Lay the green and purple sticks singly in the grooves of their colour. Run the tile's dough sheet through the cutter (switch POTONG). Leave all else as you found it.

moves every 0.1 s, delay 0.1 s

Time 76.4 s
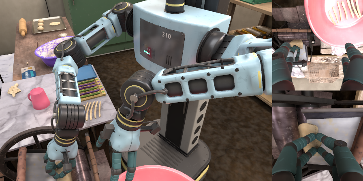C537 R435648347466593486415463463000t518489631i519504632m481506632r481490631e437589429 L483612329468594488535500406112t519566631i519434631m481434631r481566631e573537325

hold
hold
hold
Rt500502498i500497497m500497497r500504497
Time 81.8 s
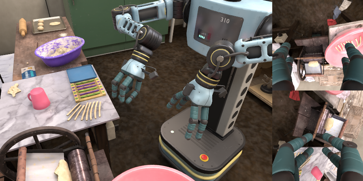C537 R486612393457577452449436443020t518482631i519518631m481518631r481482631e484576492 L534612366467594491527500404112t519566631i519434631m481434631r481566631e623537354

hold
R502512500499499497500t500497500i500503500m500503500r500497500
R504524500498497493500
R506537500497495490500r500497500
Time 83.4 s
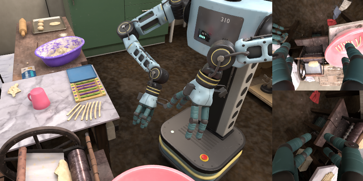C537 R503664413461577450471438427026t518479631i519521631m481521631r481479631e489600504 L534612367467594491527500404112t519566631i519434631m481434631r481566631e623537355

R502533538513494544500e520527480
R495531533513495544500e522525477
R490529530513496543500e524524477
R484528526514497541500e528527484
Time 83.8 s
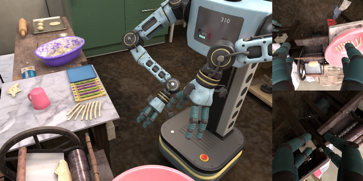C537 R504676426431557456507444417026t518479631i519521631m481521631r481479631e495609499 L534612366467594491527500404112t519566631i519434631m481434631r481566631e623537355

R480528523515497539500e532531495
R478527521515498536500e534533504
R477527519515498533500e534531506
R477524517513499528500e531525502
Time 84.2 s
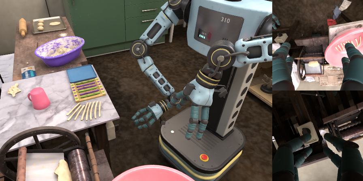C537 R498685434413528459531468411026t518479631i519521631m481521631r481479631e505619496 L534612366467594491527500404112t519566631i519434631m481434631r481566631e623537354

R478521514512499524500e529520500
R481517511510500519500e526516499
R485513509509500516500
R490508506
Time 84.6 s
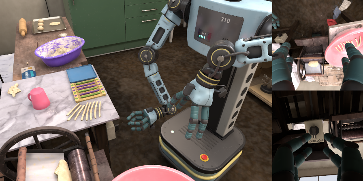C537 R491692439408506460539492408026t518479631i519521631m481521631r481479631e515626496 L534612366467594491527500404112t519566631i519434631m481434631r481566631e623537354

R495504503503500505500
hold
hold
hold
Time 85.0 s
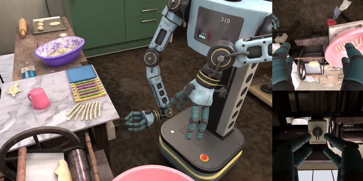C537 R488694440408500460540500408026t518479631i519521631m481521631r481479631e519629496 L534612366467594491527500404112t519566631i519434631m481434631r481566631e623537355

hold
R500499501
R494499498
R484499493
R473499488
R467499486
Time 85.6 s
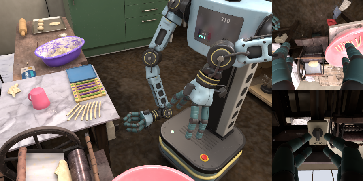C537 R485694439408500460540500408026t518479631i519521631m481521631r481479631e519628495 L534612366467594491527500404112t519566631i519434631m481434631r481566631e623537355

R467499486
R473499489
R481499492
hold
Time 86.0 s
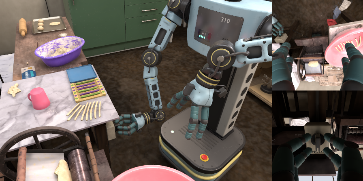C537 R475694434408500461539500408026t518479631i519521631m481521631r481479631e518627492 L534612366467594491527500404112t519566631i519434631m481434631r481566631e623537355

hold
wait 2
Rt500505500i500495500m500495500r500505500
hold
Rt500505500i500495500r500505500
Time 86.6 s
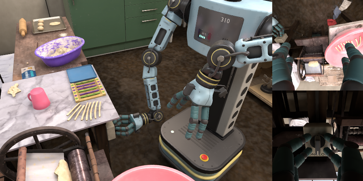C537 R473694434408500460540500408025t518480631i519520631m481520631r481480631e518627492 L534612366467594491527500404112t519566631i519434631m481434631r481566631e623537355

Rt500505500i500495500m500495500r500505500
Rt500505500i500495500m500495500r500505500
Rt500501500i500495500r500505500
Rt500499500i500500499m500495500r500505500
